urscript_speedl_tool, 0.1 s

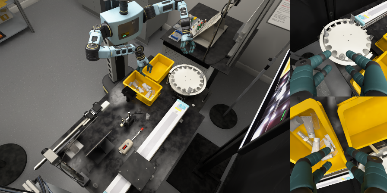R 71 1162 945, 31 93 -21, 82 -15 55, 32, tips 19 -24 131, 19 24 131, -19 24 131, -19 -24 131. L 399 1083 1103, 20 70 -68, -96 -1 -29, 30, tips 19 23 131, 19 -23 131, -19 -23 131, -19 24 131. Base. Camera 2110, 5 85 53, 100 -5 0

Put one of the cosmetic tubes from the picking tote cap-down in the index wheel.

speedl(in_tool([-0.004, -0.015, 0.003, 0.00, 0.00, 0.00]), a=5) # right
rq_move(181) # right
set_thumb([0.000, 0.000, 0.000]) # right
set_index([0.000, 0.000, 0.000]) # right
set_middle([0.000, 0.000, 0.000]) # right
set_ring([0.000, 0.000, 0.000]) # right
speedl(in_tool([0.009, 0.014, 0.006, 0.00, 0.00, 0.00]), a=5) # left
rq_move(188) # left
set_thumb([0.000, 0.000, 0.000]) # left
set_index([0.000, 0.000, 0.000]) # left
set_middle([0.000, 0.000, 0.000]) # left
set_ring([0.000, 0.000, 0.000]) # left
set_base([0.004, -0.008, -0.01])
